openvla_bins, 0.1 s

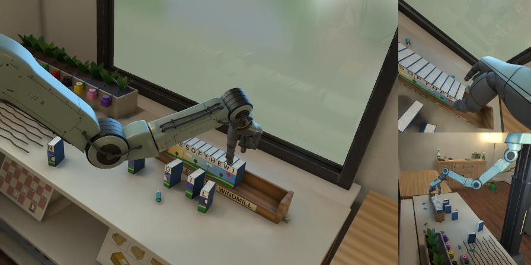R 120 67 1231, -13 84 53, 57 -37 74, 43, tips 19 14 149, 19 99 150, 8 54 78, -14 51 69. Base. Camera 1591, 12 -85 -52

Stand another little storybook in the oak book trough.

110 123 128 128 126 126 116 128 128 128 128 128 128 128 128 130 128 128 129 128 128 128
